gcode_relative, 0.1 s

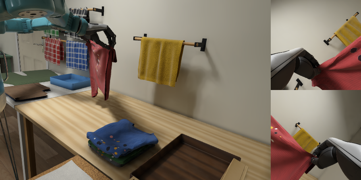R 577 -81 402, 60 14 -79, 77 17 61, 0, tips 16 43 122, 21 56 125, 4 57 124. L 570 331 403, 60 14 -79, -77 -17 -62, 0, tips 15 -41 123, 21 -55 124, 5 -55 124. Base. Camera 345 -901 462, 40 87 -28, 91 -40 8

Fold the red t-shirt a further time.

M100 (base) 1.9 -9.7 3.5
